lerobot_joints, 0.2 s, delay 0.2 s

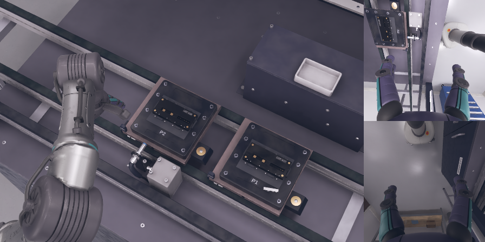R joints 150 -6 56 83 -22 -75 -31, 272 49 1183, 0 0 -100, 0 100 0, 83, tips 0 -50 96, 8 49 97, -8 49 97. L joints 145 17 -113 101 39 -82 -35, 26 466 1195, 0 0 -100, 0 -100 0, 83, tips 0 50 96, 8 -49 97, -8 -49 97. Torso joints 409. Camera 394 221 1976, -28 37 -89, 86 52 -6
{"right_j1.pos": 149.9, "right_j2.pos": -6.5, "right_j3.pos": 56.1, "right_j4.pos": 82.9, "right_j5.pos": -22.0, "right_j6.pos": -75.4, "right_j7.pos": -30.7, "right_grip.pos": 100, "right_thumb_x.pos": 0.0, "right_thumb_y.pos": -49.8, "right_thumb_z.pos": 96.1, "right_index_x.pos": 7.6, "right_index_y.pos": 49.0, "right_index_z.pos": 96.9, "right_middle_x.pos": -7.6, "right_middle_y.pos": 49.0, "right_middle_z.pos": 96.9, "left_j1.pos": 144.5, "left_j2.pos": 16.7, "left_j3.pos": -113.1, "left_j4.pos": 101.3, "left_j5.pos": 39.2, "left_j6.pos": -81.9, "left_j7.pos": -35.4, "left_grip.pos": 100, "left_thumb_x.pos": 0.0, "left_thumb_y.pos": 50.0, "left_thumb_z.pos": 96.0, "left_index_x.pos": 7.6, "left_index_y.pos": -49.4, "left_index_z.pos": 96.7, "left_middle_x.pos": -7.6, "left_middle_y.pos": -49.4, "left_middle_z.pos": 96.7, "t1.pos": 409.3}

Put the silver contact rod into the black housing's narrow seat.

{"right_j1.pos": 149.9, "right_j2.pos": -6.5, "right_j3.pos": 55.9, "right_j4.pos": 83.3, "right_j5.pos": -22.0, "right_j6.pos": -74.9, "right_j7.pos": -30.7, "right_grip.pos": 100, "right_thumb_x.pos": 0.0, "right_thumb_y.pos": -49.8, "right_thumb_z.pos": 96.1, "right_index_x.pos": 7.6, "right_index_y.pos": 49.0, "right_index_z.pos": 96.9, "right_middle_x.pos": -7.6, "right_middle_y.pos": 49.0, "right_middle_z.pos": 96.9, "left_j1.pos": 144.4, "left_j2.pos": 16.7, "left_j3.pos": -113.0, "left_j4.pos": 101.6, "left_j5.pos": 39.3, "left_j6.pos": -81.6, "left_j7.pos": -35.5, "left_grip.pos": 100, "left_thumb_x.pos": 0.0, "left_thumb_y.pos": 50.0, "left_thumb_z.pos": 96.0, "left_index_x.pos": 7.6, "left_index_y.pos": -49.4, "left_index_z.pos": 96.7, "left_middle_x.pos": -7.6, "left_middle_y.pos": -49.4, "left_middle_z.pos": 96.7, "t1.pos": 366.4}
